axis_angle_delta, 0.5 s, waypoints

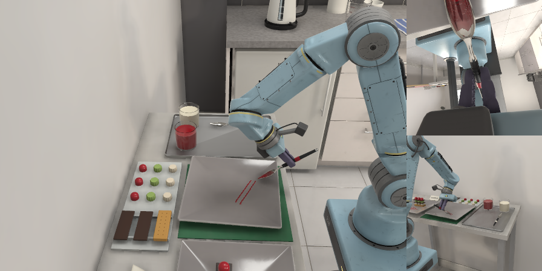R 325 -54 95, -66 4 -75, -6 -100 0, 9. Camera 507 718 728, 6 -81 -58, -100 -6 -2

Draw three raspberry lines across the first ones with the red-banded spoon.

position: -0.4 0.5 -0.6; rotation: 0.03 1.00 0.05 1.3; gripper: 0.0
